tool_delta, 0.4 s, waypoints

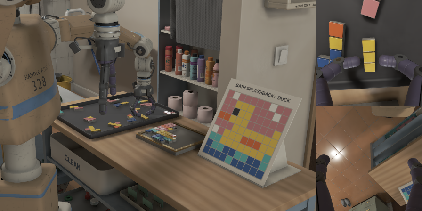R -115 330 1040, 0 100 0, 6 0 100, 126, tips 0 -74 146, 0 74 147. L -55 672 1866, 0 100 0, 82 0 57, 27, tips 0 22 130, 0 -21 130. Base. Camera 688, 0 32 95, 100 -1 0

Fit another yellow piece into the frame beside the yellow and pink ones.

R500500500500500500500i500500500 L500500504500500500489t500496500i500507500
